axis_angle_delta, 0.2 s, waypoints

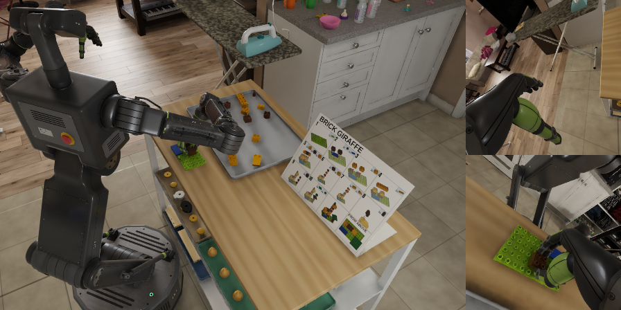R 329 -238 30, -1 0 -100, -76 65 0, 26, tips 14 25 124, 24 66 125, 7 66 125, -10 43 56, -22 42 51. L 444 259 335, 0 0 -100, -100 0 0, 96, tips 15 12 123, 21 -106 124, 4 -106 125, -13 -107 122, -28 -104 102. Base. Camera -666 -819 1070, 68 27 -69, 36 -93 0

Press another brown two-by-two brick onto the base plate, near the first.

right position: -0.1 -0.1 -0.9; rotation: -0.15 0.17 0.97 0.5; gripper: 1.1; thumb: 0.3 3.0 -1.1; index: -0.3 -1.4 -0.4; middle: -0.2 -1.4 -0.5; ring: 0.0 -0.1 0.0; little: 0.1 0.0 0.0
left position: 0.0 0.0 0.0
